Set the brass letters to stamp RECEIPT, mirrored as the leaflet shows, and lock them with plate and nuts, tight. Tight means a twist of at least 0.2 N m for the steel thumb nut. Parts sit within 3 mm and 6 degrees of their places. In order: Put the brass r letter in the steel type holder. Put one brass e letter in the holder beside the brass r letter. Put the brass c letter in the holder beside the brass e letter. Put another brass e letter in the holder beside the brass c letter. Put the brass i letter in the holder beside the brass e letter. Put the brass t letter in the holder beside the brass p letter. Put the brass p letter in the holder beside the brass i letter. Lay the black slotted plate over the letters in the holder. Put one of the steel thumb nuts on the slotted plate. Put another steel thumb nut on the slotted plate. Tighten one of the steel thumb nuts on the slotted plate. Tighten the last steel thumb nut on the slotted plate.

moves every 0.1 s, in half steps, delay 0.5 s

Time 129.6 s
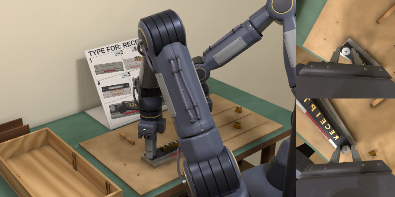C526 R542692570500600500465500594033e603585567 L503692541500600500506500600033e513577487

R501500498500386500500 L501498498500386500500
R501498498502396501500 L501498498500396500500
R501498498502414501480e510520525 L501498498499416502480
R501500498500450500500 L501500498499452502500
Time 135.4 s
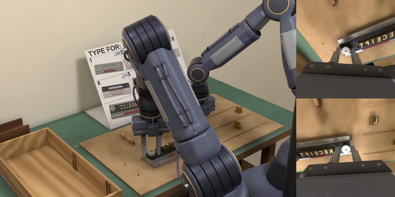C526 R542692570500600500561500580033e598581559 L503692541500600500588500548033e504580484

R501500498500382500500 L501500498500382500500
R501500498500382500500 L503498499500382500500
R501498498500380500500 L502498501500380500500
R501498498500382500500 L501498498499384502500
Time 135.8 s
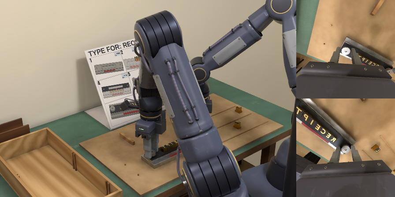C526 R542692570500600500487500599033e602584565 L503692541500600500528500596033e510578487

R501500498500382500500 L501498498499382502500e535500516
R501500498500384500500 L501500498500384500500
R501498498500396500500e513524528 L501500498500396500500
R500498500500418500480 L501498498500418500480
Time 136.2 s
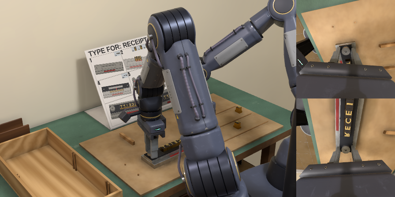C526 R542692570500600500415500552033e605587571 L503692542500600500443500582033e518576490

R503500499500452500500 L501498498500452500500
hold
hold
hold
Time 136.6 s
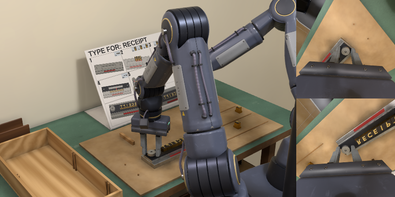C526 R542692570500600500404500471033e607592576 L503692541500600500401500512033e526576493

R501498498
hold
hold
R501498498500534500500 L501500498500534500500
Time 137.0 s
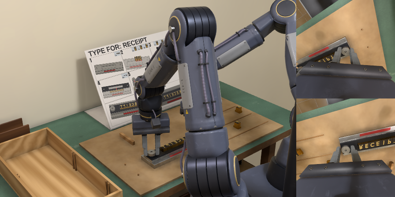C526 R542692570500600500413500452025e608593578 L503692541500600500400500491025e528576494

R501498498500570500500 L501500498500570500500
R501498498500596500500 L501500498500596500500
R501498498502610501500 L501500498500610500500
R501498498502616501500 L501500498500616500500
R501498498500620500500 L501500498501620498500
R501498498500618500500 L501500498501618498500
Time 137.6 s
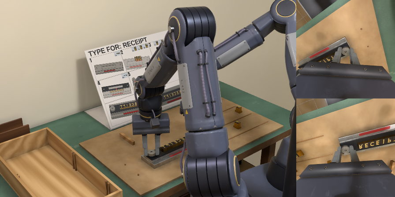C526 R542692570500600500406500467024e607592576 L503692541500600500400500508024e526576493

R503498499500620500500 L501500498501620498500
R503498499500618500500 L501500496501616498500
R503498499500620500500 L501500496500618500500
R503498497500618500500 L501500496500618500500
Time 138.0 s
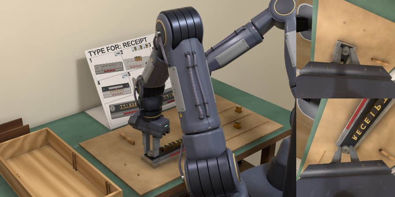C526 R542692570500600500411500546024e605587570 L503692542500600499438500578024e518577490

R503498497500620500500 L501500496500620500500
R503498497500620500500 L501500496500620500500
R503498497500618500500e485492479 L501500496500618500500
R501498496498618499500 L501500496500618500500
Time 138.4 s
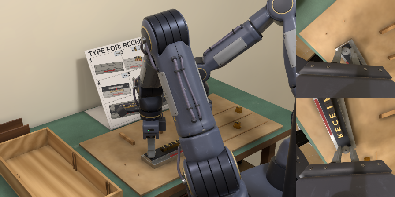C526 R541692570500600500480500598024e602583564 L503692542500600500522500598024e510578487

R501498496498618499500 L501500496498618499500
R501498496500618500500 L500500496498618499500
R501498496500618500500 L500500496500618500500
R501498496500620500500 L500500496500620500500
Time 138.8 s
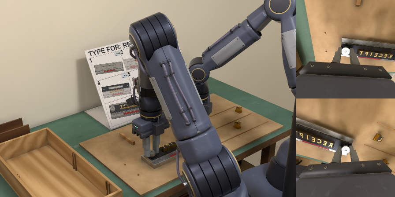C526 R542693570500600500564500577024e598581558 L503692542499600500590500544024e503580484

R501498496500616500500 L500500496498616499500
R501498496500620500500 L500500496498620499500
R500498496500618500500 L500500496500618500500
R500498496500618500500 L500500496500618500500
